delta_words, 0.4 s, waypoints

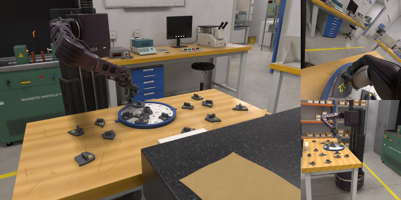R -125 424 1115, -10 99 10, 59 -3 81, 6, tips 12 29 104, 19 47 106, 5 48 105, -9 35 47, -18 35 43. Base. Camera 497, -1 36 93, 100 3 0

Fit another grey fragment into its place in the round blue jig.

R right 2 down 2 tipaway 0 close 6t501511497i499493498m499496498r500499501l501499501 B500500500
